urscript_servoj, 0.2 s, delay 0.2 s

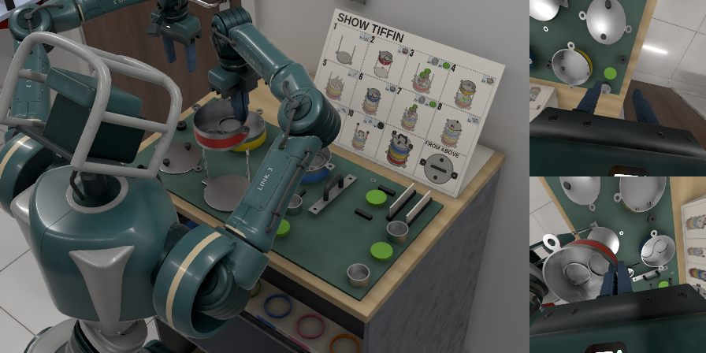R joints 121 1 -99 72 -59 92 -12, 444 57 213, 1 0 -100, 99 -16 1, 4. L joints 128 42 -121 76 -63 93 -153, 522 305 198, 0 0 -100, 0 100 0, 55. Torso joints 359. Base. Camera -457 -809 1177, 55 49 -68, 63 -77 -6
servoj([2.1053, 0.0233, -1.7304, 1.2595, -1.0254, 1.6072, -0.2069]) # right
rq_move(247) # right
servoj([2.2281, 0.7404, -2.1163, 1.3327, -1.1022, 1.6193, -2.6693]) # left
rq_move(128) # left
set_torso([0.359])
set_base([0.000, 0.000, 0.0000])

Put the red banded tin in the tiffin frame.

servoj([2.0537, 0.0331, -1.7825, 1.3307, -1.0599, 1.5150, -0.1788]) # right
rq_move(254) # right
servoj([2.2262, 0.7417, -2.1169, 1.3352, -1.1031, 1.6161, -2.6684]) # left
set_torso([0.360])
